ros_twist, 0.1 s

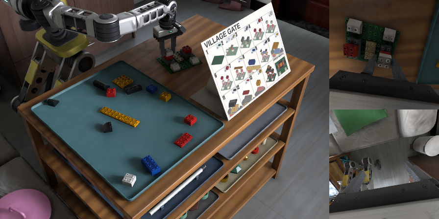R 281 -371 952, 0 0 -100, 0 -100 0, 110. L -311 512 841, -1 1 -100, 97 -26 -1, 41. Base. Camera 606 1448 1691, -51 -54 -67, -71 70 -2

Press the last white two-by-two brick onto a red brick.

right_twist: {linear: {x: 0.000, y: 0.000, z: 0.000}, angular: {x: 0.00, y: 0.00, z: 0.00}}
right_gripper: {position: 0.110}
left_twist: {linear: {x: -0.001, y: 0.000, z: 0.101}, angular: {x: 0.00, y: 0.00, z: 0.00}}
left_gripper: {position: 0.041}
cmd_vel: {linear: {x: 0.000, y: 0.000}, angular: {z: 0.00}}
